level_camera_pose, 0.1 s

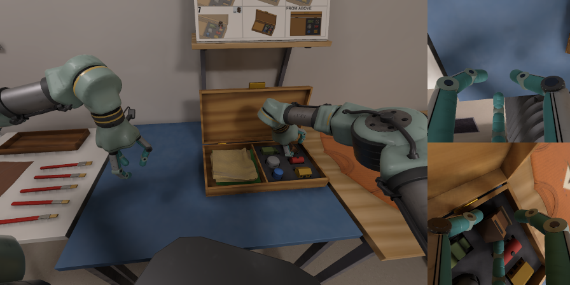R 319 461 529, 56 79 25, 58 -16 -80, 53, tips 0 -35 146, 30 17 146, -30 17 147. L -230 360 325, 0 100 0, 88 0 47, 39, tips 0 28 146, 24 -14 146, -24 -14 147. Base. Head 15 40. Camera 521, 0 65 76, 100 0 0
R580615382556579525558484420053t500500500i500500500m500500500 L442590331500600500588500547039t500500500i500500500m500500500 B500500500 E500500

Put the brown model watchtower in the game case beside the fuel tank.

R579615382561575526558481420053t500501500m499500500 Lt500499500
